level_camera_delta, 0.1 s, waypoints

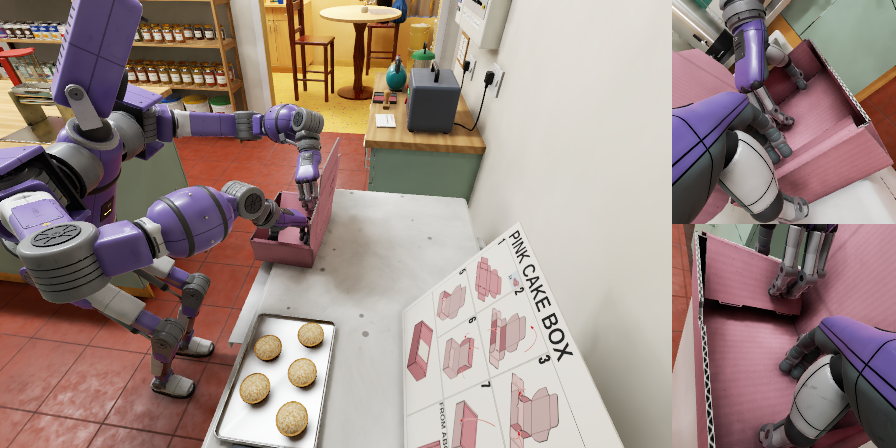R -116 576 627, 1 100 0, 76 -1 64, 59, tips 15 10 124, 21 84 125, 4 85 125, -12 87 122. L -76 544 766, 14 98 -15, 9 14 99, 44, tips 15 -12 124, 21 -70 125, 4 -72 125, -12 -67 122. Base. Camera 593, 0 63 78, 100 0 0

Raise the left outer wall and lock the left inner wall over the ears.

R498514498499500501502t500499500i500501501m500501500r500500500 L502510504517496503492t501490500i500502500m500503500r500501500 B500500500
